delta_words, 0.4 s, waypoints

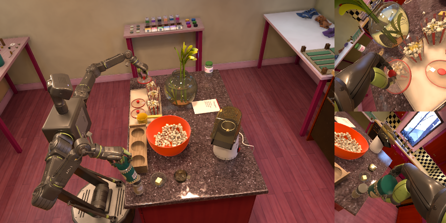R -292 1016 788, 21 98 0, 95 -20 25, 56, tips 15 10 124, 24 82 126, 6 82 125, -10 43 56, -22 41 51. L -269 1183 1758, 0 100 0, -99 0 17, 9, tips 16 -30 124, 17 -63 125, 7 -45 63, -10 -43 56, -22 -42 51. Base. Camera 2267, -5 66 75, 100 7 0

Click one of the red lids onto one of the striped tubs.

R right 1 tipaway 0 close 15t502533493i498484498m500483496r499500500l500500500 L right 45 down 7 away 5 tipaway 0 close 9t502480494i502520493m500501501r500500500l501501500 B500500500
